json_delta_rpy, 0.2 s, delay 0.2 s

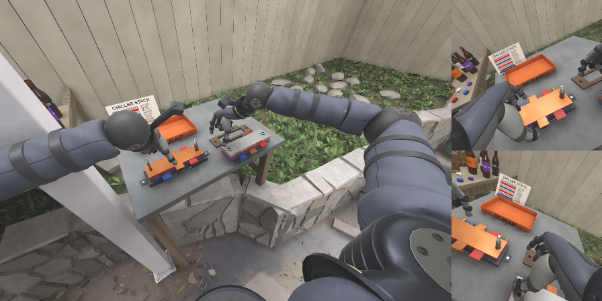R 573 -220 81, -3 29 -96, 99 16 2, 47, tips 16 4 125, 15 89 126, 6 44 72, -10 41 62, -22 39 57. L 542 -36 103, 6 -28 -96, -99 -15 -1, 47, tips 15 -4 124, 15 -89 125, 6 -43 72, -10 -41 61, -22 -40 55. Base. Camera 125 -36 466, 66 -32 -69, -43 -90 0

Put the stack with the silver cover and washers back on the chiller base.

{"right": {"position": {"x": -5.2, "y": -41.0, "z": 2.3}, "rotation": {"roll": -0.4, "pitch": 0.1, "yaw": -0.5}, "grip": 0.50, "middle": {"middle_x": 0.0, "middle_y": -0.1, "middle_z": 1.3}, "ring": {"ring_x": 0.0, "ring_y": -0.4, "ring_z": 1.4}}, "left": {"position": {"x": -5.0, "y": -44.9, "z": 8.6}, "ring": {"ring_x": 0.0, "ring_y": 0.0, "ring_z": 1.5}, "little": {"little_x": 0.8, "little_y": 0.0, "little_z": 1.6}}}
